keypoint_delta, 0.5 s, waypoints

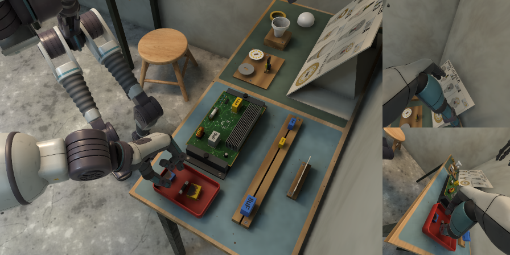R -94 732 365, 40 89 -22, 58 -6 81, 18, tips 21 31 153, 23 85 155, 9 54 91. L 223 414 676, 64 65 -40, -53 0 -85, 119, tips 21 13 152, 30 -130 154, 6 -130 154. Base. Camera 784, -5 82 57, 100 6 0

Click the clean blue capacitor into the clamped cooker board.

R562454526496502501501501508t500499500i500499500m500501502 L500500500 B500500500
